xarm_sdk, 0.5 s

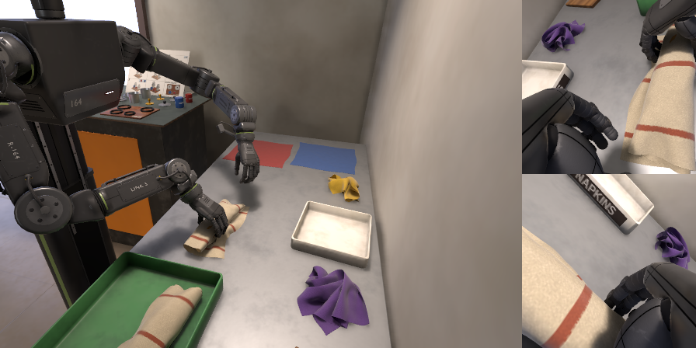R 460 -23 834, 1 0 -100, 100 -1 1, 52, tips 15 -1 104, 17 64 105, 3 62 106, -11 59 103, -23 71 92. L 479 163 912, -26 0 -97, -69 70 19, 33, tips 13 -16 104, 18 -62 105, 3 -62 105, -11 -62 102, -23 -64 91. Base. Camera 755 -643 1383, -22 85 -48, 97 26 3
right.set_servo_cartesian([460.3, -23.3, 833.7, 179.5, -0.2, 89.4])
right.set_gripper_position(547)
right.move_thumb(14.6, -1.2, 104.2)
right.move_index(17.5, 64.3, 105.4)
right.move_middle(3.4, 62.2, 105.8)
right.move_ring(-10.8, 58.6, 102.5)
right.move_little(-23.3, 71.0, 91.9)
left.set_servo_cartesian([478.6, 162.8, 912.1, 169.0, -10.5, -133.4])
left.set_gripper_position(345)
left.move_thumb(12.9, -16.5, 104.0)
left.move_index(17.7, -61.8, 104.8)
left.move_middle(3.0, -61.8, 105.4)
left.move_ring(-10.5, -62.3, 102.4)
left.move_little(-23.2, -64.1, 91.4)
base.move(0.0, 0.0, 0.0)

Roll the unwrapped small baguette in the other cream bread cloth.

right.set_servo_cartesian([420.3, -22.0, 826.9, 179.8, -0.4, 90.1])
right.set_gripper_position(385)
right.move_thumb(13.9, 20.4, 104.0)
right.move_index(17.6, 54.0, 103.5)
right.move_middle(3.6, 54.5, 103.6)
right.move_ring(-9.9, 54.6, 101.6)
right.move_little(-23.2, 70.8, 91.9)
left.set_servo_cartesian([478.6, 163.0, 912.0, 168.9, -10.4, -133.4])
left.move_thumb(12.9, -16.6, 104.0)
left.move_middle(3.0, -61.9, 105.3)
left.move_ring(-10.0, -61.9, 101.9)
left.move_little(-23.1, -64.1, 91.3)
base.move(0.0, -0.1, 0.0)
